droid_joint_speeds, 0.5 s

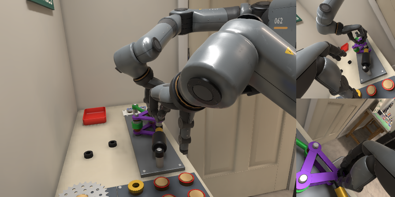R joints 84 42 -85 89 116 -106 -140, 498 -114 116, 0 0 -100, -91 -41 0, 21, tips 16 24 123, 25 61 125, 6 62 125, -14 43 56. L joints 17 38 2 118 88 -85 -37, 516 165 190, 9 -33 -94, -25 91 -34, 96, tips 17 13 122, 29 -106 123, 6 -107 125, -13 -40 67. Torso joints 661. Base. Camera 602 582 395, -10 -95 -31, -99 12 -5

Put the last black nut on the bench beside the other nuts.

[0.02, 0.00, 0.08, -0.27, 0.27, 0.11, 0.47, 0.93, 0.000, 0.000, 0.000, 0.000, 0.000, 0.000, 0.000, 0.000, 0.000, 0.000, 0.000, 0.000, 0.00, 0.00, 0.00, 0.00, 0.00, 0.00, 0.00, 0.00, 0.000, 0.000, 0.000, 0.000, 0.000, 0.000, 0.000, 0.000, 0.000, 0.000, 0.000, 0.000, 0.001, 0.000, 0.000, 0.000]
